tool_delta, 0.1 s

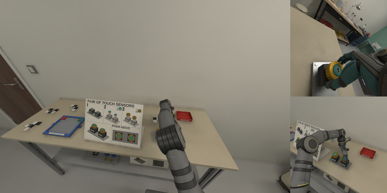R 207 584 430, 0 100 0, 59 0 -81, 63, tips 13 1 104, 18 77 105, 4 77 106. Base. Camera 660, 0 55 84, 100 0 0

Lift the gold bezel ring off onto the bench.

R500500500500500500493t500506500i500494500m500495499 B500500500
